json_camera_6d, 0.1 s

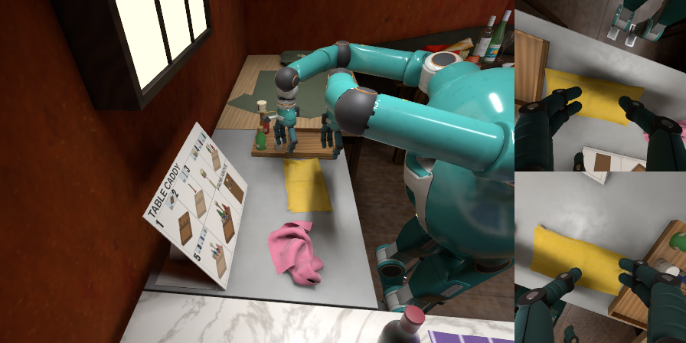R 101 -93 1040, 5 80 60, -38 -54 75, 51, tips 0 -35 145, 12 33 147, -12 33 146. L 249 -76 997, 5 79 61, 16 60 -79, 51, tips 0 35 146, 12 -34 147, -12 -34 147. Base. Camera 711, -4 -79 -61
{"right": {"position": [0.101, -0.093, 1.040], "rotation": [-0.923, 0.268, -0.277, -0.382, -0.542, 0.749], "gripper": 0.051, "thumb": [0.000, -0.035, 0.145], "index": [0.012, 0.033, 0.147], "middle": [-0.012, 0.033, 0.146]}, "left": {"position": [0.249, -0.076, 0.997], "rotation": [0.985, -0.137, 0.101, 0.164, 0.596, -0.786], "gripper": 0.051, "thumb": [0.000, 0.035, 0.146], "index": [0.012, -0.034, 0.147], "middle": [-0.012, -0.034, 0.147]}, "base": [0.000, 0.000, 0.000]}

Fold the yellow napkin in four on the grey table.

{"right": {"position": [0.100, -0.090, 1.030], "rotation": [-0.971, 0.179, -0.157, -0.233, -0.576, 0.783], "gripper": 0.052, "thumb": [0.000, -0.035, 0.145], "index": [0.012, 0.034, 0.147], "middle": [-0.012, 0.034, 0.146]}, "left": {"position": [0.249, -0.076, 0.997], "rotation": [0.985, -0.137, 0.101, 0.164, 0.596, -0.786], "gripper": 0.051, "thumb": [0.000, 0.035, 0.146], "index": [0.012, -0.034, 0.147], "middle": [-0.012, -0.034, 0.147]}, "base": [0.000, 0.000, 0.000]}
